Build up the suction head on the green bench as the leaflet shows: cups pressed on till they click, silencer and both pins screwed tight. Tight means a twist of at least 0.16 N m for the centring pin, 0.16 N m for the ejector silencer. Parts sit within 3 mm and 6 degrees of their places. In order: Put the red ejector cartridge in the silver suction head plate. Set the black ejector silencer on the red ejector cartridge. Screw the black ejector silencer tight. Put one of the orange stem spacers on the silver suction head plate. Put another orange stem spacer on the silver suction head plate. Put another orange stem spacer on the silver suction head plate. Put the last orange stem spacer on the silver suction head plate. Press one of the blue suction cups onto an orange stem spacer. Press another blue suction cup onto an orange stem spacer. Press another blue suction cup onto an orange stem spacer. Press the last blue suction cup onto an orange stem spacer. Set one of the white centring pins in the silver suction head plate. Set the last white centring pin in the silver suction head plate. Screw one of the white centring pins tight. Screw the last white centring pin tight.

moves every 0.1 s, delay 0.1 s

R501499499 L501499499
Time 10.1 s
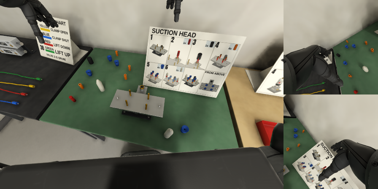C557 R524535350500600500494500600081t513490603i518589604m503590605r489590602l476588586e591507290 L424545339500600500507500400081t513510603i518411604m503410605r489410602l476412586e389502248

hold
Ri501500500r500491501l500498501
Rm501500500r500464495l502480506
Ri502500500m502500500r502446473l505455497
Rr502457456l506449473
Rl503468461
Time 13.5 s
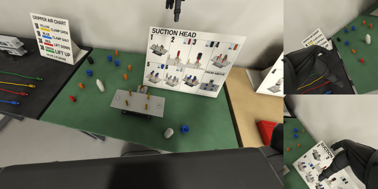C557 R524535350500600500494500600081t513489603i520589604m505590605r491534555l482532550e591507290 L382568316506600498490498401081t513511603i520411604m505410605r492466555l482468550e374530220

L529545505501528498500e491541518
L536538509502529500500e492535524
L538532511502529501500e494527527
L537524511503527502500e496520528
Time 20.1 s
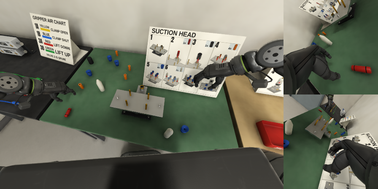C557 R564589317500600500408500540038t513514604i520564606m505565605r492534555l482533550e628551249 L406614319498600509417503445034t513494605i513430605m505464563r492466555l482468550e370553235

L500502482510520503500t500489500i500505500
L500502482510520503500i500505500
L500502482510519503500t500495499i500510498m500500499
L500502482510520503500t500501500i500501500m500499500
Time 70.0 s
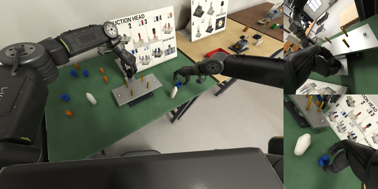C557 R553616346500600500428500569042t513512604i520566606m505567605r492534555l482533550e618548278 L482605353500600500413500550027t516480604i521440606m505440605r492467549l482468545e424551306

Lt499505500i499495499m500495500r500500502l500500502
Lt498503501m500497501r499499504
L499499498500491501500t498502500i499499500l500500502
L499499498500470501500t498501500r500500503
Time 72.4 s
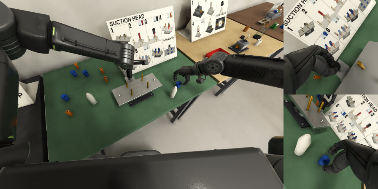C557 R553616346500600500428500569042t513512604i520566606m505567605r492534555l482533550e618548278 L483605353500600499499499400024t515478604i520442605m505442605r492466553l482467548e419526300

L497499499500559499500t498491497i499503499r500500498e473504489
L497499500500554499500t498489497i499504499m500506498r500500498l500500498e477513493
L497499501501551499500t497490497r500500498l500500498
L497499502501550498500t497489497i500506499m500509498r500500498
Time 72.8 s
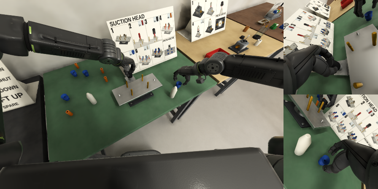C557 R553616346500600500428500569042t513512604i520566606m505567605r492534555l482533550e618548278 L483605352498600499435498424023t515477604i519442605m505441605r492467551l483467546e411530297

L497499502500553498500m500508498r500500498l500499498
L497499503500559498500r500499498
L498499502499566498500
L498499502499570497500e538536521
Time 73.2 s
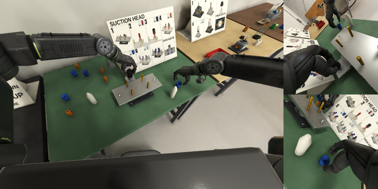C557 R553616346500600500428500569042t513512604i520566606m505567605r492534555l482533550e618548279 L482605353497600500403497477023t516477604i520442605m506442605r492466548l482466544e410547300

L499499502499563497500t497494499i499503500m500504499
L500499502499547497500t499500500i500501500m500501500e542507516
L500498501500518498500t500502500i500500499m500500499r500501500
L499499500500482499500t499502500i500500499m500499500
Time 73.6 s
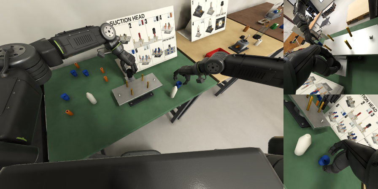C557 R553615346500600500428500569042t513512604i520566606m505567605r492534555l482533550e618548278 L482605353499600500408499539024t517477604i521441605m506441605r492466548l482466543e420551305

L499499499501453500500t499502500i500499500m500498500
L498498497501437500500t499503500i500498500m500497500e457474479
L499498496501434499500t500504500i499497500m500497500
L501498496501440498500t500503500
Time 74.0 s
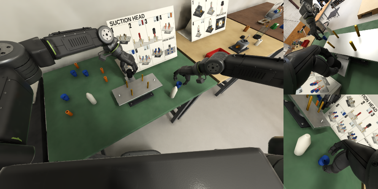C557 R553615346500600500428500569042t513512604i520566606m505567605r492534555l482533550e618548278 L482605353497600500400497492030t516481604i521438605m506438605r492467548l482466543e410544300

L502498497501446497500m500498500r500500501l500500501e507441491
L502498497501451498500t499502500r500500502l500500502e522440495
L500498497500454498500t498502500r500499504l500501502e523455497
L500499496500456499500r500500503l500501505e512485501
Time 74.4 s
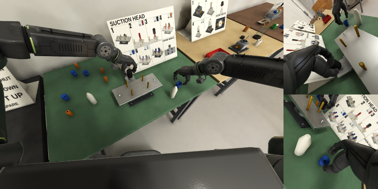C557 R553616346500600500428500569042t513512604i520566606m505567605r492534555l482533550e618548278 L483605353498600500420499439034t516483604i520436605m506436605r492467549l482466544e412529298

L500499498500452499500t498501500r500501503e508503505
L500498500501444499500r500500502
L501498501502436500500t499496500i500504500m499504500r499499503l500500502e529504514
L502498501502431500500m499505500
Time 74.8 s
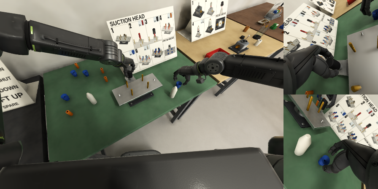C557 R553616346500600500428500569042t513512604i520566606m505567605r492534555l482533550e618548278 L483605352500600498474498404036t513485604i520436605m506436605r492467553l482467549e418526300

L502498500502436501500t500496500i500504500m500505500e546502516
L501499499502452501500t500497500i500504500m500504500r500500501
L500499498501478501500i500501500m500501500
L498500498500514501500t500492499i499502500m500503499r500500498l501500498
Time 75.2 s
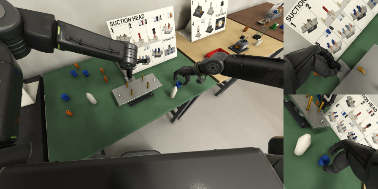C557 R553616346500600500428500569042t513512604i520566606m505567605r492534555l482533550e618548278 L483605353500600500536500407027t513481604i520441605m505441605r491466555l482467550e428527303

L497500498499544500500t501487497i499504499m500506498e468499490
L497499498500562500500
L497499498500567500500t499486497i500506499m500508498r500500498l501500498
L497499499500564500500t498487497r500500498e462509487
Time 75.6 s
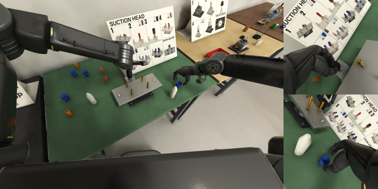C557 R553615346500600500428500569042t513512604i520566606m505567605r492534555l482533550e618548278 L483605353499600499493499400023t515478604i519443605m505442605r491466553l482467548e418527300

L497499499500559499500r500500498l501500498
L497499500500555499500t497490497i499505499m500507498r500500498l500500498
L497499501501551498500t496493498i499503499m500506498r500500498
L497499502501550498500t496495499i499502500m500505499r500500498l500500498
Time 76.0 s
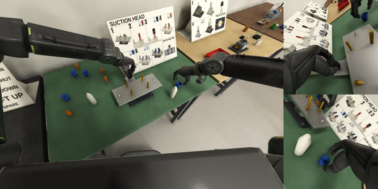C557 R553616346500600500428500569042t513512604i520566606m505567605r492534555l482533550e618548278 L483605352498600499436498423022t515477604i520443605m506441605r492466551l483467546e411529298

L497499502500555498500t496496499m500504499r500499498l500499498
L497499502499562498500l500499499e508554512
L498499502499568498500t496496499i500502499m500503499
L499500501499570497500t497497499i500502499m500502499r500499500l500499500
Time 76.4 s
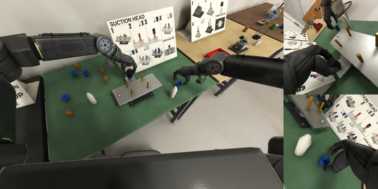C557 R553616346500600500428500569042t513512604i520566606m505567605r492534555l482533550e618548279 L482606353497600500401497485024t513478604i520441606m506442605r492465549l482466544e411548301

L500500499499557497500t501500500i500502500m500501500e544519518
L500499497499540498500t503502500i500502500m500499500r500501500l500501500
L499499497500522499500t503503500i500501500m500498500r500501500l500501500
Lt502503500i499500500m500497500
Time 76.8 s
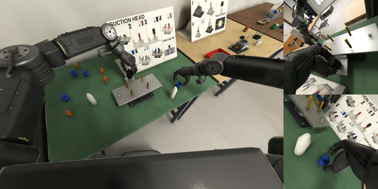C557 R553616346500600500428500569042t513512604i520566606m505567605r492534555l482533550e618548278 L482606353500600500409499542025t512478604i520439606m506442605r492465549l482466544e421552305

Lt501503500i500499500m500497500
Lt500505500i500496499m500495500
L499499499r500500503l501500503
Lt499503501i500498500m500498500r500501503e503496502
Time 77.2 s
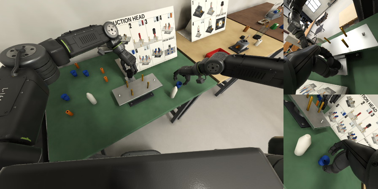C557 R553616346500600500428500569042t513512604i520566606m505567605r492534555l482533550e618548278 L482605353500600500413500550032t514482604i520437606m506438605r492466549l482467544e424553306

Lt499502500r500501503l500500502
Lr500500502l500500501
Lt499500500i500501500r500500502l500500501
hold
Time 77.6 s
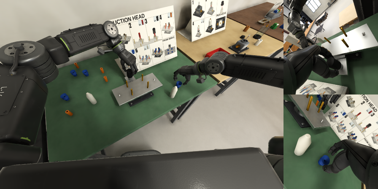C557 R553615346500600500428500569042t513512604i520566606m505567605r492534555l482533550e618548278 L482605353500600500413500550037t513485604i520435606m506436605r492467552l482467547e424551306

L499499499500491500500r500500502l500500501
L499500498500470500500l500500501
L499500498500449500500l500500501e458488483
L499499497500436500500r500500501l500500501
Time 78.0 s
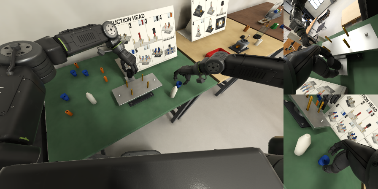C557 R553615346500600500428500569042t513512604i520566606m505567605r492534555l482533550e618548278 L482605353499600500408499540037t513485605i520436606m506436605r492467554l482467548e421550305

L499498496501434499500l500500501e468461481
L500498496501439498500
L502498497501445497500l501500501
L501498497501451498500
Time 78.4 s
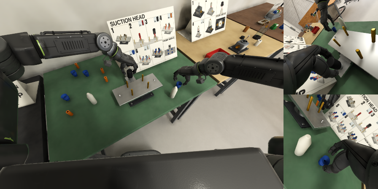C557 R553616346500600500428500569042t513512604i520566606m505567605r492534555l482533550e618548278 L482606353498600500409498459037t513485605i520436606m506436605r492467555l482467549e410535298

L500499497500455499500e527450497
L499499496500457499500e516478500
L500499497500455499500e504505504
L500498500502446499500
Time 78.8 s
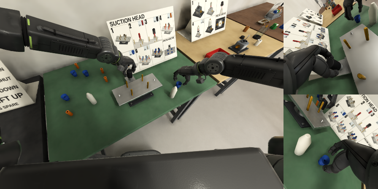C557 R553616346500600500428500569042t513512604i520566606m505567605r492534555l482533550e618548278 L482606352499600498442498419037t513485605i520436606m506436605r492467555l483467550e415524298

L500498501502437500500t500497500i500504500m500503500
L502497501502432500500t500495500i500506500m500505500e539506517
L502498500502434500500t500495500i500506500m500505500
L502498499502449501500t500498500i500501500m500502500e541503513
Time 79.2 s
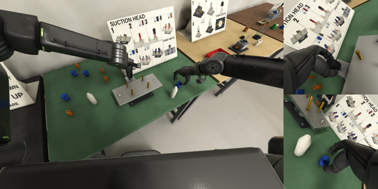C557 R553616346500600500428500569042t513512604i520566606m505567605r492534555l482533550e618548278 L483605353500600499510499400030t513482605i520440606m506439605r492467555l483467550e425526302

Lt500495499i500502499m500502499
L499500498500508501500t501489498i499506499m499505499r500500498l500500498
L497500498499539500500t501484496i499508498m499508498e471499491
L497500498499560500500t501486497r500500497l500500498
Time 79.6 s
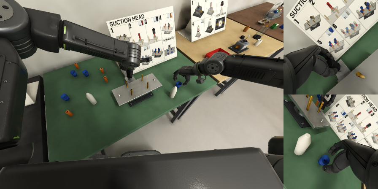C557 R553616346500600500428500569042t513512604i520566606m505567605r492534555l482533550e617548278 L483605353500600500532500405023t513479604i520444605m505442605r492467554l482467549e426526303

L497499498500567500500t500486496i500506498m500507498l500500498
L497499498500565500500t498488497i500506499m500506498r500500498e459510486
L496500499500560499500t497490497i499505499m500505498r500500498l500500498
L497500500500555499500t497493498i499504499m500504499r500500498
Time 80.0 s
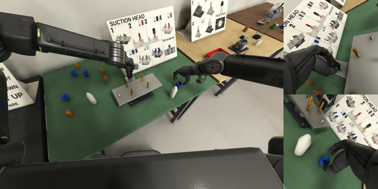C557 R553615346500600500428500569042t513512604i520566606m505567605r492534555l482533550e618548278 L483605352499600499468498405022t515478604i520444605m505442605r492467552l482467547e416527299

L497499501501552498500t496495498i499504499m500503499r500500498l500499498
L497499502501550498500t496495499i500504499r500499498e484538501
L497499502500553498500
L497499502500560498500t497490498i499505499m500505499l500499499
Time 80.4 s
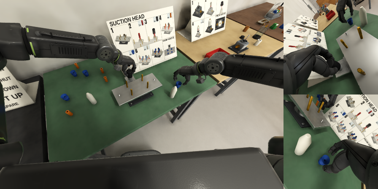C557 R553616346500600500428500569042t513512604i520566606m505567605r492534555l482533550e618548278 L482605353498600500415498448023t514479604i520444605m505442605r492466549l482466545e408538298

L498499502499567498500r499499499l500499499e523548517
L498499502499570497500t496492498m500504499
L499499501499561497500t498497499i500503499m500502499r500500499
L500500501499543497500t500501500i500501500m500500499r501501501l500501501e540510516
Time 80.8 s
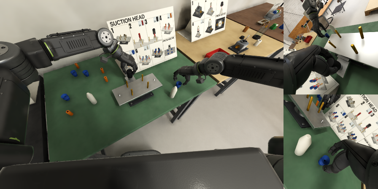C557 R553616346500600500428500569042t513512604i520566606m505567605r492534555l482533550e618548279 L482606353497600500401497511023t514478604i520442606m505442605r491465548l482465544e414550303

L499500500500511498500t500502500i500501500
Re500501500 L499499499500475500500t500503500i500500499m500498500e480489492
L498498497501448500500t500503500i500499499m500497500
L498499497501435500500t500504500i500498499m500496500e460469480
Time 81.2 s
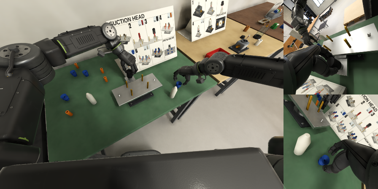C557 R553616346500600500428500569042t513512604i520566606m505567605r492534555l482533550e618548278 L482605353499600500406499535026t514480604i521440606m505441604r492466549l482466544e419551304

L499498497501435499500t500505500i499496500m500496500r500500502l500500501
L501498497501441498500t499504500e491448487
L502498497501447497500r499499504l500500501
L502498496501452498500r499500504l500501504e527438495
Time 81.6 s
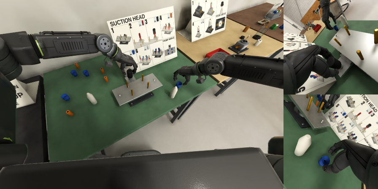C557 R553616346500600500428500569042t513512604i520566606m505567605r492534555l482533550e618548278 L482606353497600500407497462036t514485604i520436605m505437605r492466551l482466545e409538299

L500498496500456498500r499499503l500500503e526456497
L500499496500458499500r500500502e514485501
L500499498500455499500l500500501e501512505
L500499500501446499500
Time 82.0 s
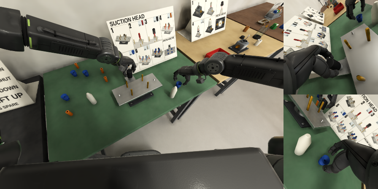C557 R553616346500600500428500569042t513512604i520566606m505567605r492534555l482533550e618548278 L482606352499600499445498417037t513486604i520436605m505436605r492466555l481466548e415524298

L500498501502437499500t499496500i500504500m500503500l501501502
L501498501502431500500t499495500m500504500l501501501e540507518
L502498499502436501500i500505500
L502498499501452501500t500496500i500504500m500504500
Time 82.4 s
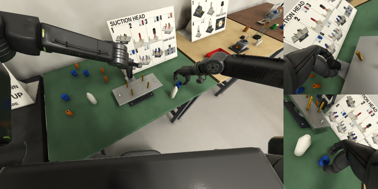C557 R553616346500600500428500569042t513512604i520566606m505567605r492534555l482533550e618548278 L483606353501600499514499401030t512482604i520439605m505439605r492466555l482467550e425527303

L501499498501479501500t501498500i500501500m500500501
L499500498500515500500t501493499i499502500m500502500r500500499l500500499e491499497
L497500498500545500500t501488497i499505499m500505498r500500497l500500498
L497499498500562500500t501486497i499506499m500507498e457499485
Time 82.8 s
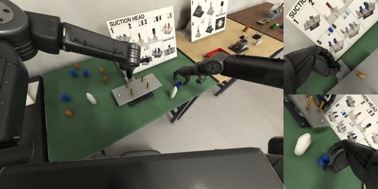C557 R553616346500600500428500569042t513512604i520566606m505567605r492534555l482533550e617548278 L483606353500600500536500407026t513480604i520441605m505440605r492466555l482467550e428528304

L496499498500566500500t500486496i500506499m500507498l501500498
L497499499500563500500t498487497r500500498l501499498
L497499499500558499500r500500498
L497499501500553499500t497489497r500500498l500500498
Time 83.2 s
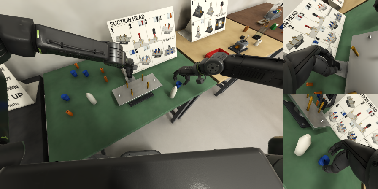C557 R553616346500600500428500569042t513512604i520566606m505567605r492534555l482533550e618548278 L483606352499600499465498406022t515477604i520443605m505442605r492466552l483467547e415528299

L497499502501550498500t497491498i499505499m500505499r500500498l500500498
L497499502501549498500t496494498i499503499m500504499r500500498
L497499503501554498500t496495499i499502500m500503500r500499498l500499498
L497499503500561498500t495496499i500501500m500502500l500499499
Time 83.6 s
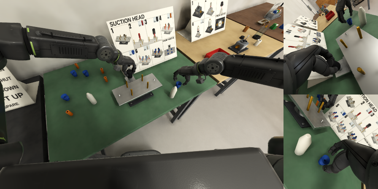C557 R553616346500600500428500569042t513512604i520566606m505567605r492534555l482533550e618548279 L483606353498600500414498449023t515478604i520443605m505442605r492466549l482467545e408539299

L498499502499568498500
L499499501499570497500t496497499i500502499m500501499r500499500l500500501e542534521
L500499499499559497500t501499500i499502500m500501500
L500499498499542497500t504502500m500499500r500501500l500501500e538504514
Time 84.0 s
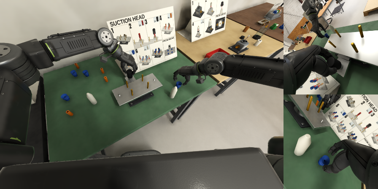C557 R553616346500600500428500569042t513512604i520566606m505567605r492534555l482533550e618548278 L482606353498600500403498523024t511477604i521439606m505442605r492465548l482466544e418552304

L499499497499524499500t503502500i500501500r500501500l500500499
Lt502503500i500500499m500498500
Lt501503500i500499499m500497500
L499499499t501504500i500497500m500496500
